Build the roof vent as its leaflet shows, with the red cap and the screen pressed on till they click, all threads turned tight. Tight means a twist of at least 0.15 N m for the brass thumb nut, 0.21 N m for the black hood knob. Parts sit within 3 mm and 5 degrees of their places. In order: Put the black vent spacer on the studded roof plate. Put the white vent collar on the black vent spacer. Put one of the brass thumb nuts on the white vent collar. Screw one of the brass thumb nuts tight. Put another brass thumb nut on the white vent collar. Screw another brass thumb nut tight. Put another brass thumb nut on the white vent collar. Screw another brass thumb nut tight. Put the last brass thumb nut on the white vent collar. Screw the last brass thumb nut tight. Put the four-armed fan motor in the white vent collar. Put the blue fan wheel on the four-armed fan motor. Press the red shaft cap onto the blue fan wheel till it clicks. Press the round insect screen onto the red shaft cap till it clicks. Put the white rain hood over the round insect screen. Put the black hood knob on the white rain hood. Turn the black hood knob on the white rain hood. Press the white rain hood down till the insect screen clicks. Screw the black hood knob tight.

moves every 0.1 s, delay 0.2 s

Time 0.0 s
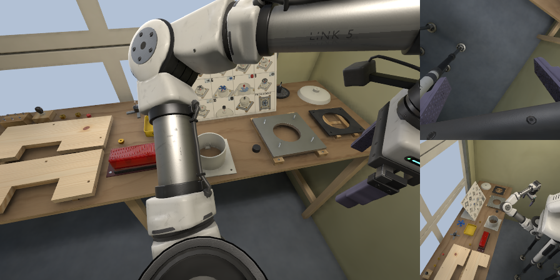C547 R557562288498599513557491582110e481530319

hold
R500497500
R500490500e500491500
R500482500e500482500
R500477500e500477500
R500477500e500478500
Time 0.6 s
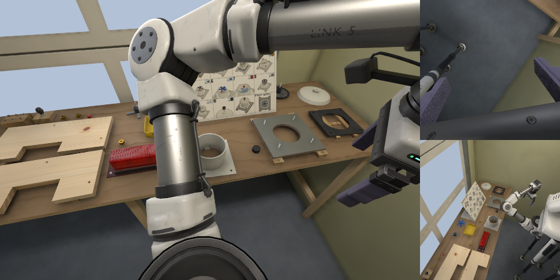C547 R557561288498599513557491582110e481529319

R500480500e500479500
R500488500e499484501
hold
hold
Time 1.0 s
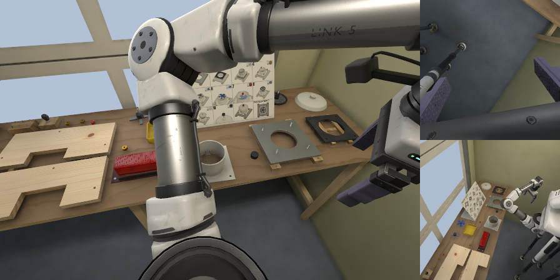C547 R557562288498599513557491582110e481530319

hold
hold
hold
R508505509500492497460
R517512519500483494460
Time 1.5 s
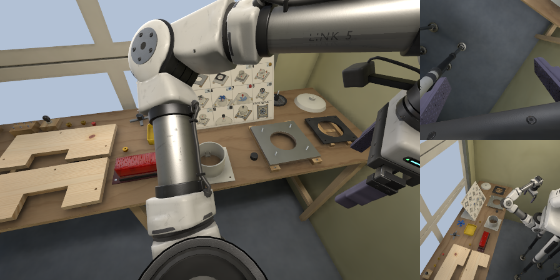C547 R557563288498599513557491582110e481530319

R525519529500473490460e501513507
R531523535499466487500e502518510
R533524537497462485500e503520511
R533523536496460485500e504524513
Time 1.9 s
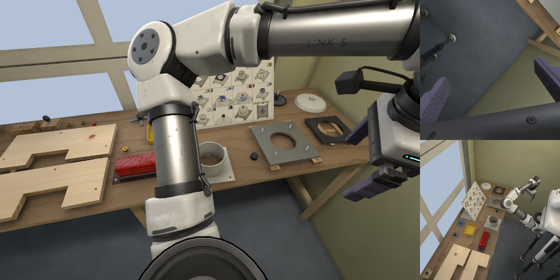C547 R565568297504599513530486595110e481534322

R531522534495460485460e503522511
R530521532494461485465e501515507
R529519532493461484500e499512505
R529519531491461484500e500513505
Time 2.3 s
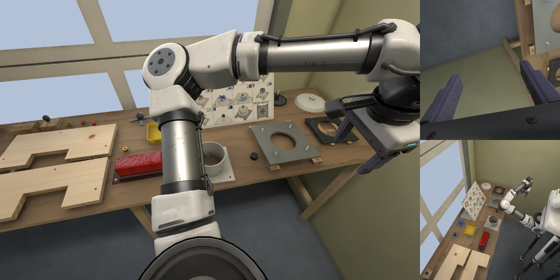C547 R578578312518598513471493595070e482542326

R528519530489462484500e501513505
R528519530488462485500e502515506
R527518530486462485500e504516506
R527518529485463484500e504518506
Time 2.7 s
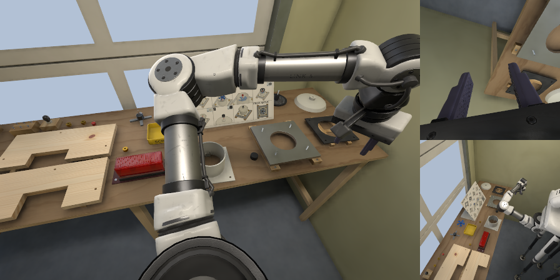C547 R590586325532594513425516564048e483547328

R527518529484464484500e505519506
R527518529482465485500e508522507
R527518529481465485500e509524507
R528518529480465484500e510524506
